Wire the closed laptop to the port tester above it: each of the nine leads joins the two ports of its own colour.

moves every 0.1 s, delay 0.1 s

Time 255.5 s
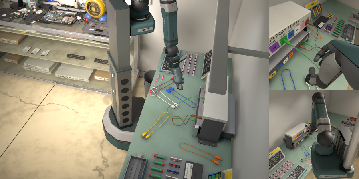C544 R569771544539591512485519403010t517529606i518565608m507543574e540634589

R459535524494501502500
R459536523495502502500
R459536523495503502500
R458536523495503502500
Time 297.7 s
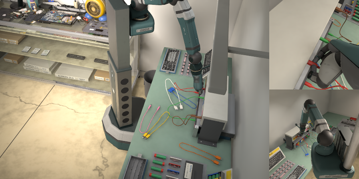C544 R609777542544584533475546415000t516536606i518556608m507545563e559648591

R498500500500500500500t501495501i500504500
R495499501500501500500t501491501i499508499m500499505
R491495500t501495500m500500506
R489490499500502500500t501499499i499504499m500500506
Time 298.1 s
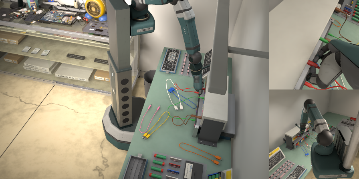C544 R608776543544584532474546415010t517528607i518563608m507544566e558647591

R486484497500503500500m500500506
R485480499500501501500i500499500m500499505
R486476506500495503500t500501500
R487476514499488504500
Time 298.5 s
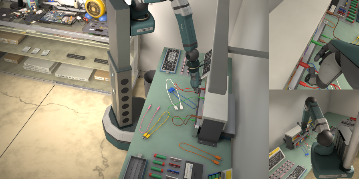C544 R602769542544584531473546415011t518529606i517565608m507544573e554639593

R493483523498479507500
R500492529498471509500m500500501
R504497532499468509500
R505499532499467509500
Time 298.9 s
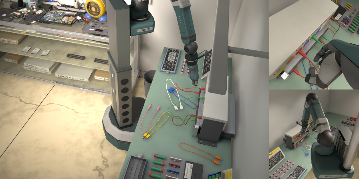C544 R599763552523589540498542409009t518529606i518565608m507544574e553633598

R505500532498467508500
R505500533498467507500
R505500533499467507500
R506500532499467507500
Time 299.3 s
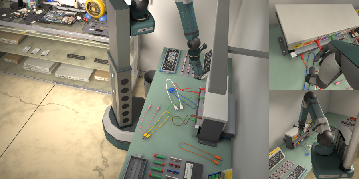C544 R599763568488591540542541419009t517530606i518565608m507544574e556630604

R506500532499466507500
R508501531499467506500
R513502529499467505500
R518503528499467505500
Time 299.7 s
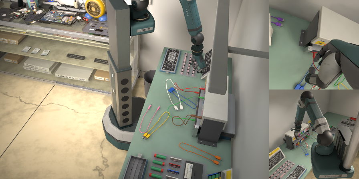C544 R601764579466590528569545443009t517530606i518565608m507544574e561630610

R526505525499466505500
R533506522499466505500
R539508519499467504500
R543509518499467504500
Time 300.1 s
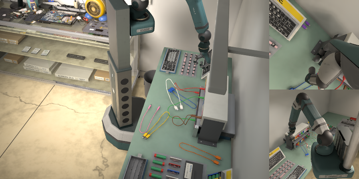C544 R611766588450587505585550481009t517530606i518565608m507544574e570635615

R544509519499467504500
R544509519499467504500
R544509519499466503500
R544509519499466503500
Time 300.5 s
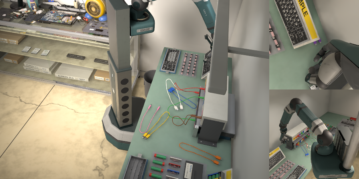C544 R630770595449583478580555523009t517530606i518565608m507544574e581646621

R545509519499467503500
R545509518500467503500
R545510518500466503500
R544510518500467503500
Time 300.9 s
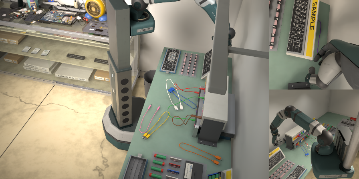C544 R652774603464581453552559561009t517530606i518565608m507544574e590662628

R539508516500472502500
R531506512500478502500
R517503505500488501500
R506501501
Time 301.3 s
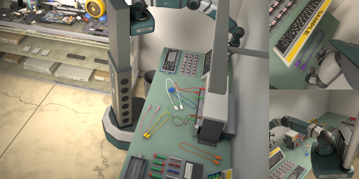C544 R665777608478580444528560575009t517530606i518565608m507544574e594679633

hold
hold
Rt504499506i503493502m499495493
Rt509512507i503490503m499497490
